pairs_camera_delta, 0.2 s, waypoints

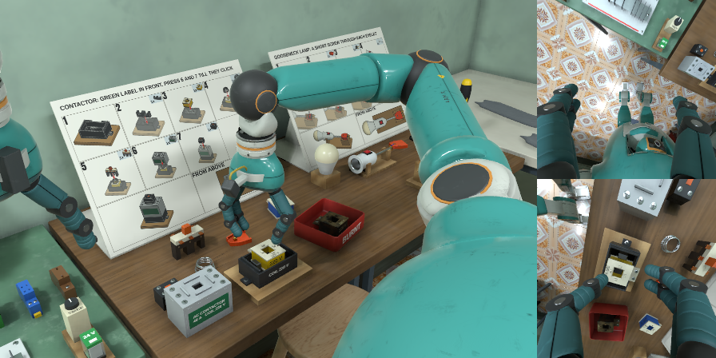R -17 86 808, 1 88 48, -88 -22 42, 50, tips 0 -34 146, 12 33 146, -12 33 147. L -218 89 427, 1 88 48, 47 -43 77, 126, tips 0 75 145, 12 -74 147, -12 -74 147. Base. Camera 557, -1 -88 -48

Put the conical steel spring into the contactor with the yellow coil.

R: position x=-35 y=-1 z=+7 rotation rx=-0.3 ry=-16.0 rz=-8.8 grip=+1 thumb thumb_x=+0 thumb_y=+0 thumb_z=+0 index index_x=+0 index_y=+1 index_z=+0 middle middle_x=+0 middle_y=+0 middle_z=+0 | L: position x=+0 y=+0 z=+0 | base forward=+0 left=+0 turn_left=+0.0
